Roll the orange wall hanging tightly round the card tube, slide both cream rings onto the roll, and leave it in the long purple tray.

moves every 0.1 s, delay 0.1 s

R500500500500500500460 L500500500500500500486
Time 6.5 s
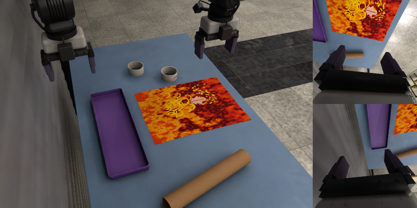C543 R449601390500600500594500533094e418571464 L548607425500600500594500533094e608566480

R510500509500499500460e494497503 L513501495500505500500
R527501524500496500460e486492506 L533502487500512500500
R540503536500494500500e481488505 L550503481500516500500
R543503539500494500460e488493504 L553504480500517500500
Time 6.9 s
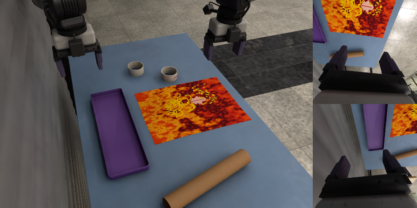C543 R456601396500600500593501536082e416569465 L557608421500600500597500522081e612564480

R541503539500494499460e498502505 L552504480500518500500
R500499499500500500466 L482498504500495500500
R501500501
hold
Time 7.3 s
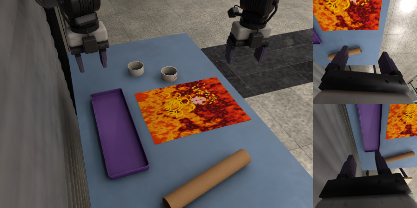C543 R461602399500600499593501538046e413568465 L563608419500600500599500516080e619560481

hold
hold
hold
R503501502
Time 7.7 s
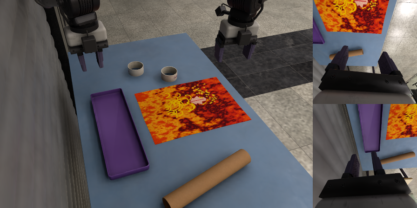C543 R460602399499600499593501538034e413568466 L562608419500600500598500518080e616562480

R509503504501499500500e502501499
R518506508e505502497
R526508511501499500500e508505496
R534510516502499500500e512507496
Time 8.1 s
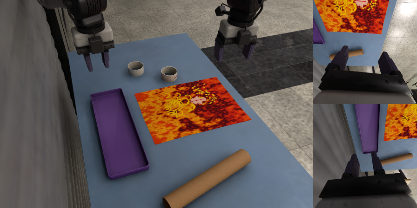C543 R466604402499600501592500539034e415569465 L561608419500600500598500518080e616562480

R541511520502498500500e515508495 L501500500
R547511525502498499500e518509494
R551512530502498499500e520510493
R555511536502497500500e523510492
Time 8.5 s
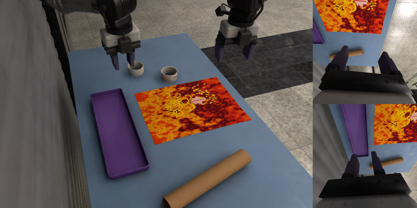C543 R485609412500600504591499541034e423573462 L562608419500600500598500518080e616562480

R557509541502496500500e525509491
R557507546502496499500e526509491
R555505551501495499500e527509491
R552503555501495499500e529508491
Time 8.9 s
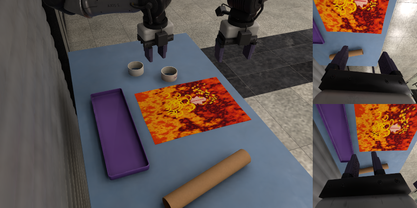C543 R509612431499600505588498547034e434577458 L562608419500600500598500518080e616562480

R548501558501495500500e530506491
R541499560500495500500e530505491
R535498561499494499500e529504491
R528497560499494499500e528503491
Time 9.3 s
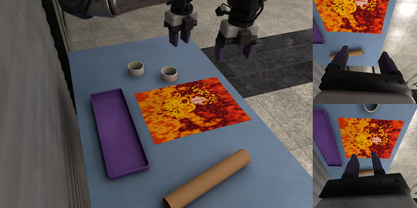C543 R527612456499600505585498553034e446579455 L562608419500600500598500518080e616562480

R521496558499494499500e527501492
R514496554500495499500e526499492
R508497550499495499500e524499493
R503497545499495500500e522499493
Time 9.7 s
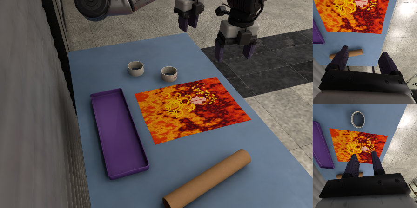C543 R533611476500600503581498559034e455579452 L562608419500600500598500518080e616562480

R499497540499496500500e520498494
R497498533499496500500e517498495
R495499527e514498496
R495499522500497500500e511498496
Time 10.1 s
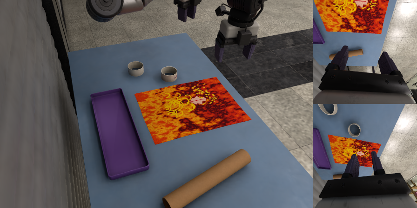C543 R532610493500600500577500564034e465578449 L562608419500600500598500518080e616562480

R495499516e509498497
R497500510500498500500e506499498
R498500505e503499499
hold
